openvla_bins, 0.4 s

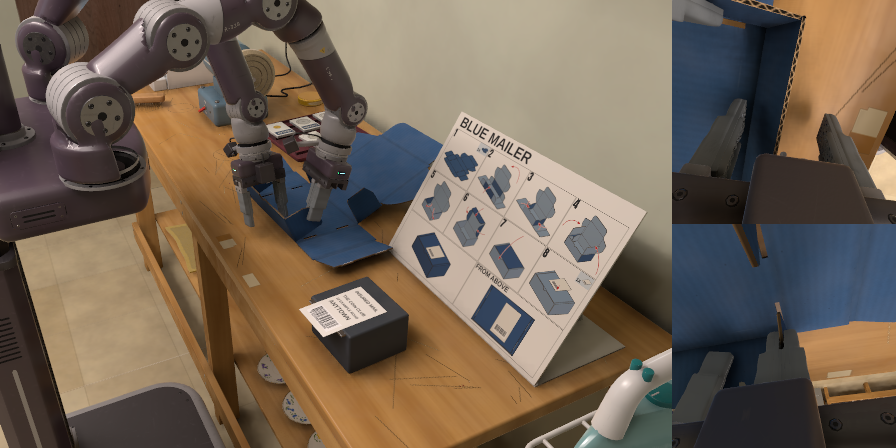R -45 -21 1324, -29 90 34, 51 44 -74, 2. L -143 -18 1361, 13 94 33, -85 28 -45, 66. Base. Camera 724, 0 -86 -52

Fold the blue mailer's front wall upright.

128 128 128 128 128 128 0 128 128 128 128 128 128 94 128 128 128
